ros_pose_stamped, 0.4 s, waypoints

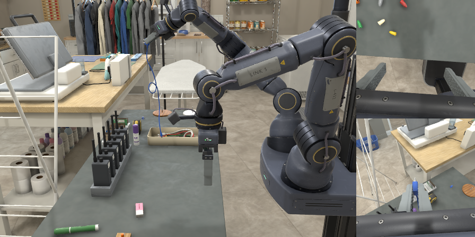R 630 -215 1268, 75 -38 -54, -45 -89 0, 9. L 388 377 1005, 0 0 -100, 0 -100 0, 110. Base. Camera 391 1159 1426, 9 -94 -34, -100 -8 -2
right_pose: {position: {x: 0.6296, y: -0.2151, z: 1.2678}, orientation: {x: 0.852, y: -0.204, z: 0.469, w: 0.112}}
right_gripper: {position: 0.0087}
left_pose: {position: {x: 0.3876, y: 0.3769, z: 1.0054}, orientation: {x: 1.000, y: 0.000, z: -0.001, w: 0.000}}
left_gripper: {position: 0.1100}
base: {forward: 0.0000, left: 0.0000, turn_left: 0.000}

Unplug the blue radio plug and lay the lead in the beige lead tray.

right_pose: {position: {x: 0.6318, y: -0.2448, z: 1.2760}, orientation: {x: 0.848, y: -0.212, z: 0.470, w: 0.117}}
right_gripper: {position: 0.0000}
left_pose: {position: {x: 0.3875, y: 0.3769, z: 1.0053}, orientation: {x: 1.000, y: 0.000, z: 0.000, w: 0.000}}
base: {forward: 0.0002, left: 0.0000, turn_left: 0.000}
